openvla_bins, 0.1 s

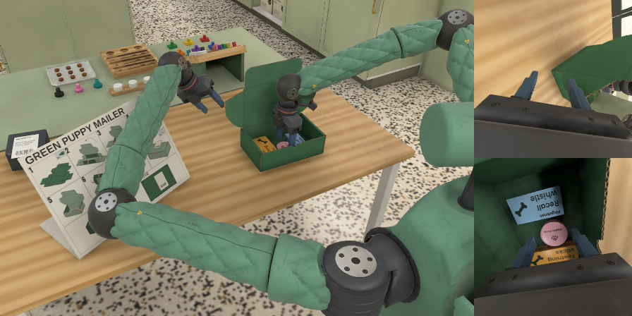R 164 -58 1460, 0 78 63, 42 57 -70, 70. L -80 -171 1415, 54 49 69, 84 -23 -49, 58. Base. Camera 910, 0 -78 -62

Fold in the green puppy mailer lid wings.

129 114 116 127 127 129 163 128 128 127 128 128 128 135 128 128 128
